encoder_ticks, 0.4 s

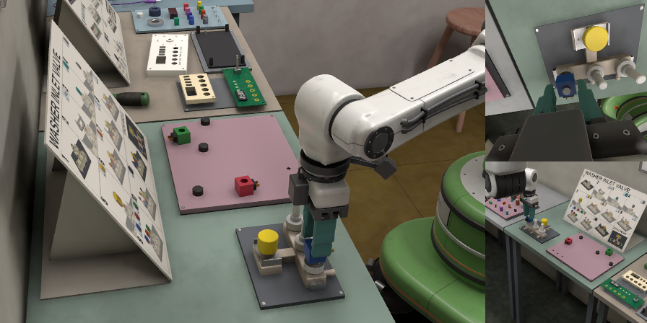R joints -55 62 83 59 -62 -81 20, 870 188 80, 0 0 -100, -42 -91 0, 36. Torso joints 554. Base. Camera 1449 757 744, -51 -66 -55, -80 60 2
1427,2751,2994,2720,1340,1123,2273,36,554,0,0,2048

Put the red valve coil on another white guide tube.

1419,2769,3004,2803,1329,1086,2199,41,554,0,0,2048
